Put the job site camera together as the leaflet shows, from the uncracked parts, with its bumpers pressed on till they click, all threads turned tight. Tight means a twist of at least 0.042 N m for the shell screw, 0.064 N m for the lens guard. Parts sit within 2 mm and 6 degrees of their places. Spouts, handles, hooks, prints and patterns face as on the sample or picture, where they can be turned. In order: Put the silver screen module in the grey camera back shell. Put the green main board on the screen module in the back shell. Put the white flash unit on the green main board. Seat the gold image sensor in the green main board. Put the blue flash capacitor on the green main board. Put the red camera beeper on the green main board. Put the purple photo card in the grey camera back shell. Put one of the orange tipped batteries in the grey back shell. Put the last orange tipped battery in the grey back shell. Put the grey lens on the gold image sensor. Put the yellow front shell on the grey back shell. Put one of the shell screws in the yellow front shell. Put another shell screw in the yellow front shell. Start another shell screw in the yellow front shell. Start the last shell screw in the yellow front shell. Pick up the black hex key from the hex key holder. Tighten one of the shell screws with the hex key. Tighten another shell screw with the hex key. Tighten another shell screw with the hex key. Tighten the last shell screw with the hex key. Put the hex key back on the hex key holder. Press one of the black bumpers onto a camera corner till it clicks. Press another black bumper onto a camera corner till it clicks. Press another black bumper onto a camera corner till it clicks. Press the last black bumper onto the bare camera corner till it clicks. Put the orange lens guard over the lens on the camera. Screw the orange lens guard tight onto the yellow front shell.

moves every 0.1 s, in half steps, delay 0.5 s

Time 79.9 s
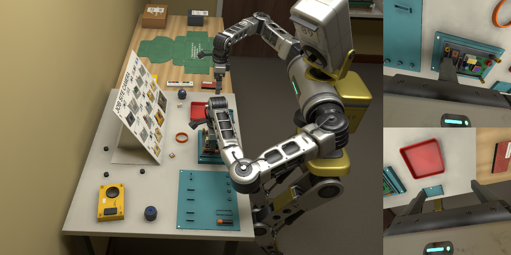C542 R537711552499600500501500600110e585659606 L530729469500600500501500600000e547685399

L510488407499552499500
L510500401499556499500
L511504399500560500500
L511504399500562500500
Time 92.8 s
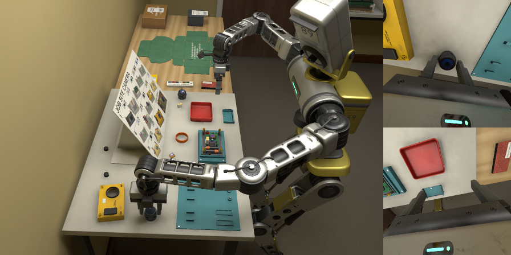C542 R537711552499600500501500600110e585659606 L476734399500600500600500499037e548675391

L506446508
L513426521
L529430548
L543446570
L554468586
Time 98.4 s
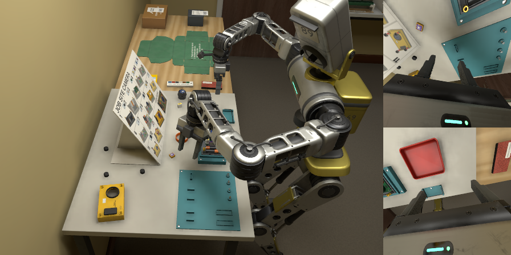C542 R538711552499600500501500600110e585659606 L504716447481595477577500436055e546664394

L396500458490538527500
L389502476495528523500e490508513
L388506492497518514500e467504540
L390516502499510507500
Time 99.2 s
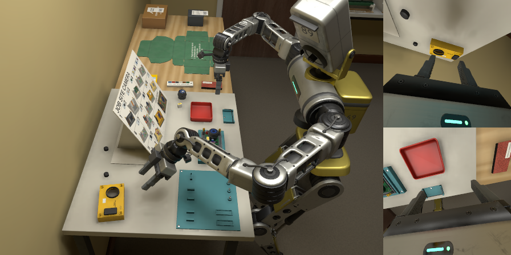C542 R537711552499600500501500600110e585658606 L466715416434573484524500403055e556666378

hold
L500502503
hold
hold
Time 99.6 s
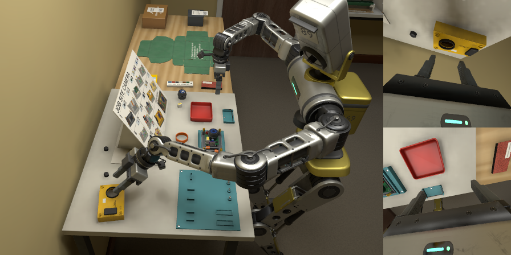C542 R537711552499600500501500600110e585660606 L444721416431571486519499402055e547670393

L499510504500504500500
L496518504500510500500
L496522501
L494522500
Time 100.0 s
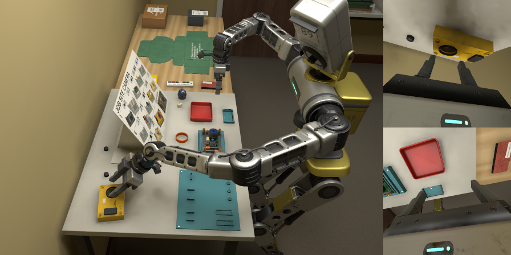C542 R538711552499600500501500600110e585660606 L442726416431571486519500402055e545673397

L496516501
hold
hold
L501498499500500500460
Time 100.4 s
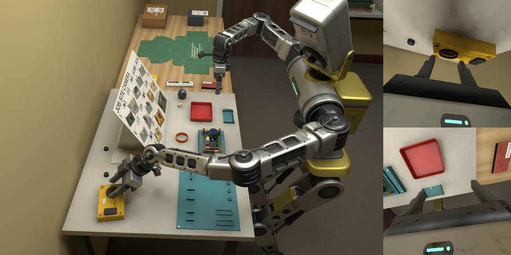C542 R537711552500600500501500600110e585660606 L441729417430571489515500401055e545674397

L500500500500500500460
L500500500500500500460
L500500500500500500490
L500498500500500500490
L500488500500500500490
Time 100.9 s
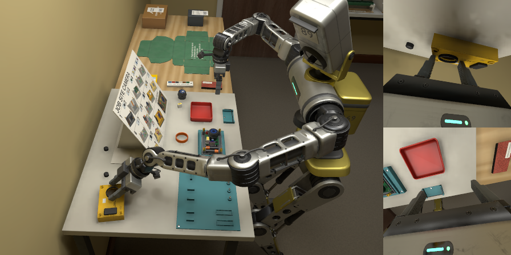C542 R538711552499600500501500600110e585660606 L441731417430571489515500401055e545675398

L500472500
L506444500
L517422500
L545418499
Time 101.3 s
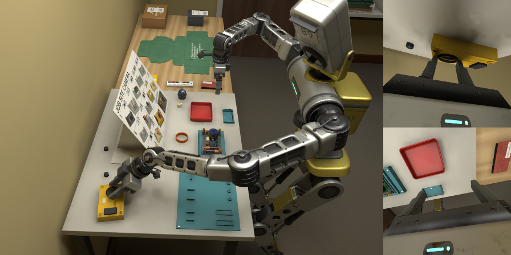C542 R537711552499600500501500600110e585660606 L441731417430571489515500401045e545675398

L571430499e537454430
L591454499500502500500
L605478501
L609492508500502500500
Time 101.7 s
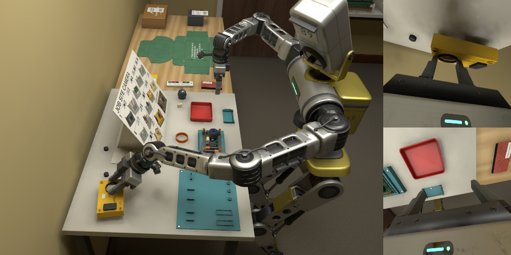C542 R537711552500600500501500600110e585660606 L442723417430571489515500401045e545672396

L606494520501504499500
L600496538501504499500
L593498557499504499500
L582500574499506499500
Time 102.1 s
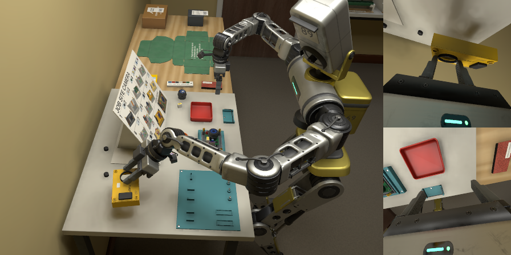C542 R537711552500600500501500600110e585659606 L458710417430571490514500401045e553664382

L572498584500506500500
L568500591500506500500
L565500594501506499500e457496544
L564500592500506497500e451496556
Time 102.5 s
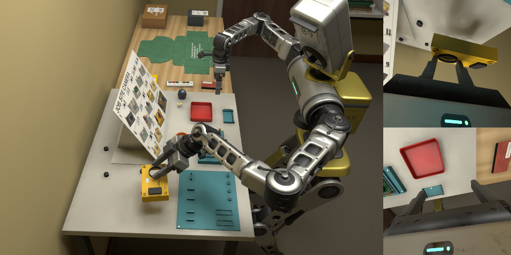C542 R538711551500600500501500600110e585660606 L481708423430571492512500401045e563663371

L562498591499506499500e449500564
L564500592e449498573
L564498592500504500500e450500583
L563498590500506500500
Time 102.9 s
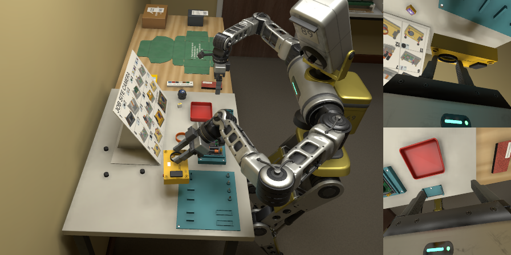C542 R537711552499600500501500600110e585659606 L497708441429571495507500400045e560663374

L563500590500506500500
L563506590500504500500
Re500502500 L561514587500504500500e475486609
L545528566500504500500e486468586
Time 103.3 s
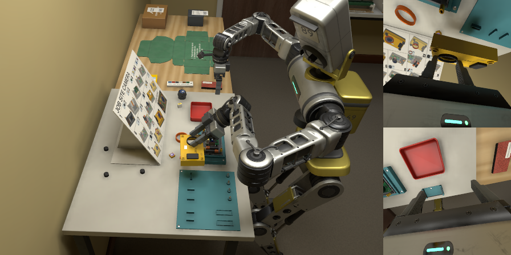C542 R537711552500600500501500600110e585659606 L511707461430571497504500400045e549662388

L526538539e494482555
L512528517e499498530
L504510504
hold
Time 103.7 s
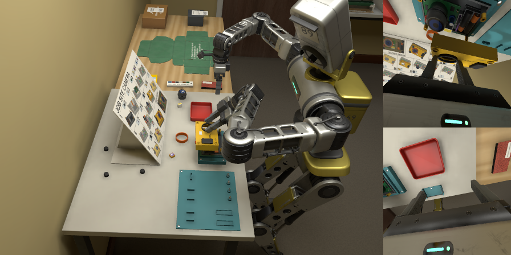C542 R537711552499600500501500600110e585659606 L525708481430571500500500400045e540664410

hold
L500510500
L500520500
L500520500
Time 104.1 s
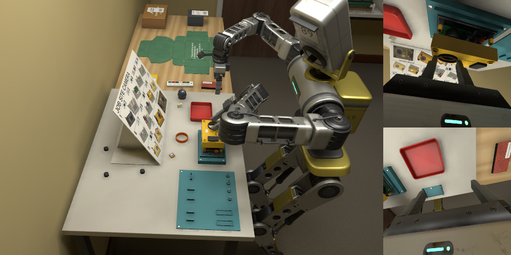C542 R537711552499600500501500600110e585660606 L530714488429571500499500400045e538661424

L500514500
hold
hold
hold
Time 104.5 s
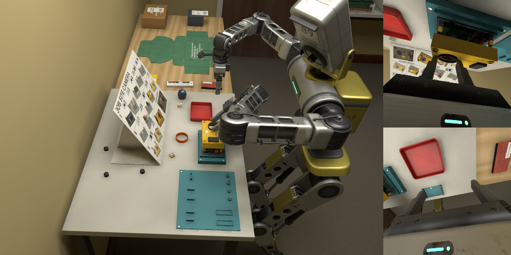C542 R538711552499600500501500600110e585659606 L530716488429571500499500400045e538661424

L500506500
L500510500
L500512500
L500512500
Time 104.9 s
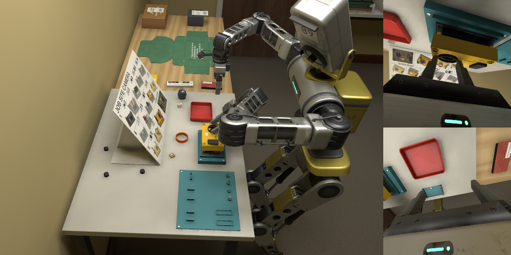C542 R537711552499600500501500600110e585659606 L530718488429571501499500400045e538663425

hold
hold
hold
L500510500
L499518501
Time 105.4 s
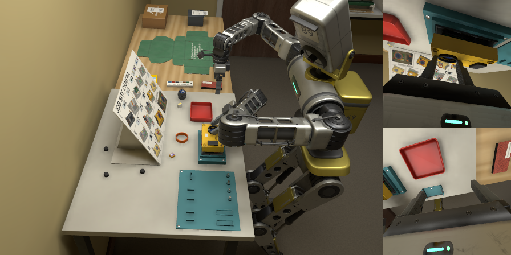C542 R537711552499600500501500600110e585659606 L530720488429571501499500400045e538664425

L499514501
hold
hold
L500504500500500500510
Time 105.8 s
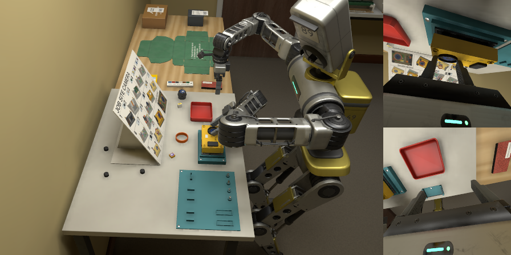C542 R537711552499600500501500600110e585659606 L530721488429571501499500400045e538664425

L500504500500500500505
hold
hold
L500494500
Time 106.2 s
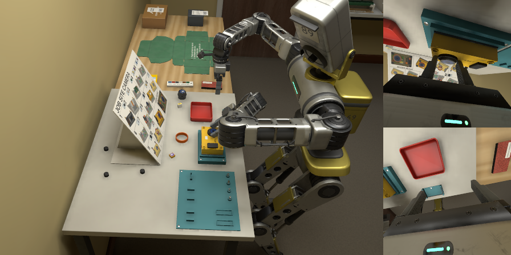C542 R538711552499600500501500600110e585659606 L530723488429571501499500400045e538666425

L500478500
L503468486501488490500
Re499500499 L512470459502462472500e501468479
L519480440507442459500e502450469
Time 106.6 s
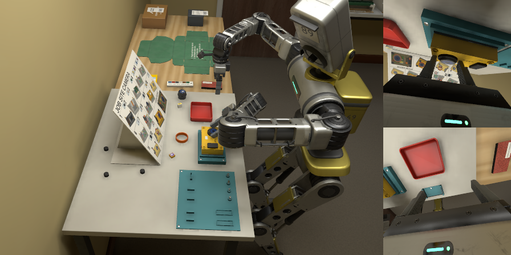C542 R538711552499600500501500600110e585659606 L530723488429571501499500400050e538666425

L525492435512432456500e507448459
L526500436518426459500e508480440
L526504439522426463500e512508431
L523508442524426470500
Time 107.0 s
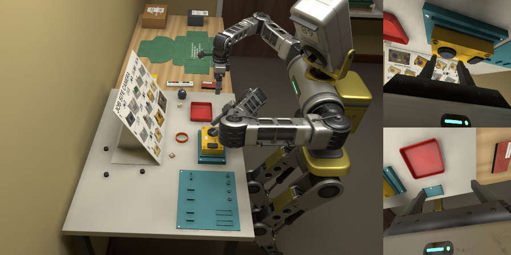C542 R538711552499600500501500600110e585659606 L531719486434575496506500400050e538664424

L522506446524426476500
L521504450524426481500
L518506450522426488500
L515508447520426494500
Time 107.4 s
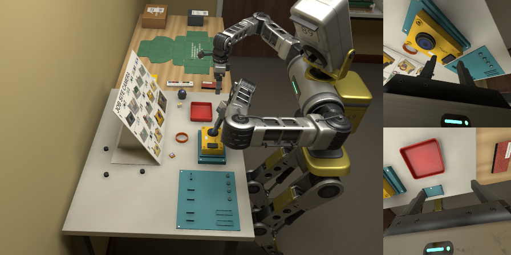C542 R537711552499600500501500600110e585659606 L536717472468592480556501417050e539656415

L513510446517426497500
L513518449513426498500
L512530450508426500500
L509542459506434500500
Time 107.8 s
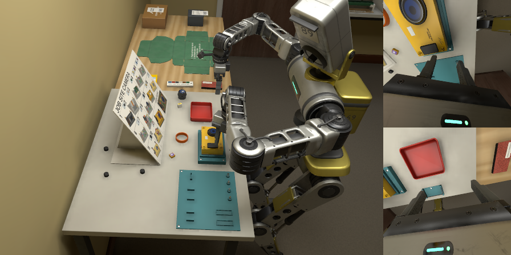C542 R537711552499600500501500600110e585659606 L540718460494599487592500460050e544661397

L505550472503446500500
L504542484500462500500
L501522493
hold
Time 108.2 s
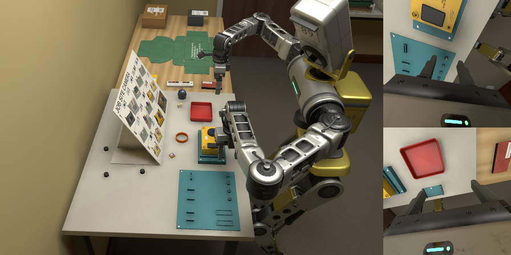C542 R538711552499600500501500600110e585659606 L543721450500600497600500508050e554665380

hold
hold
L500508503500500500464
L500516503
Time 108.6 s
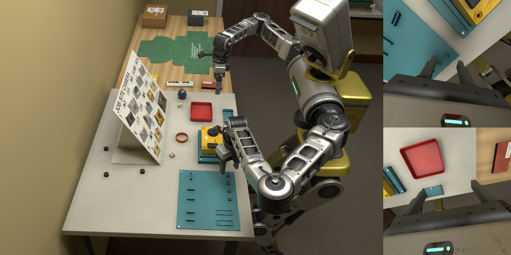C542 R537711552500600500501500600110e585659606 L545731443500600500587500549050e561670373

L500522500
L500522500
L500514500
hold
hold
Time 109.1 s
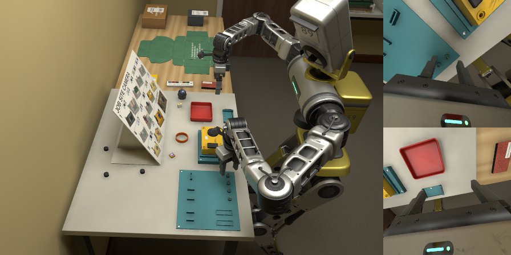C542 R538711552499600500501500600110e585659606 L544732444500600500587500549032e561671373

L500500500501500501486
hold
L500500500500500500500
hold
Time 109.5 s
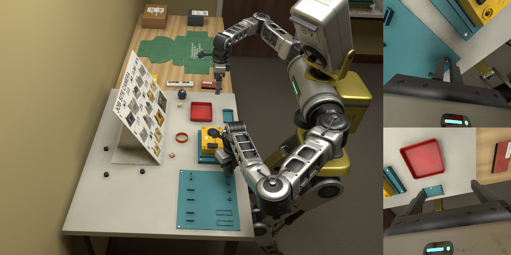C542 R537711552499600500501500600110e585659606 L544736444500600500587500549014e561673374

L500498500
L500488500
L500474500500496500500
L499454504500478500500
L496438510500456500500
L495434523499438499500
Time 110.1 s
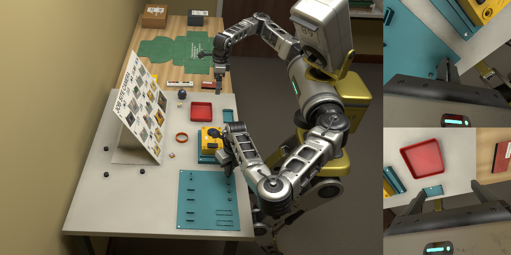C542 R537711552499600500501500600110e585659606 L544736444500600500587500549005e561673374

L491440535499430499500
L487456548500426500500
L485472558500424500500e457482553
L483488567500424500500
